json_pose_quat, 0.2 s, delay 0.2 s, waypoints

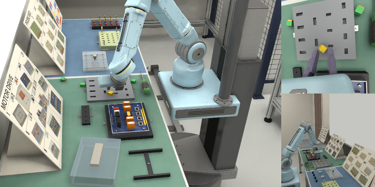R 430 171 55, 7 -58 -81, -99 -10 -1, 25. Base. Camera 562 1447 852, -16 -82 -54, -99 16 4
{"arm": {"position": [0.430, 0.171, 0.055], "rotation": [0.204, 0.706, -0.637, 0.231], "gripper": 0.025}, "base": [0.000, 0.000, 0.000]}

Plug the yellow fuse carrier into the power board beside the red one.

{"arm": {"position": [0.422, 0.171, 0.056], "rotation": [0.182, 0.814, -0.399, 0.380]}}
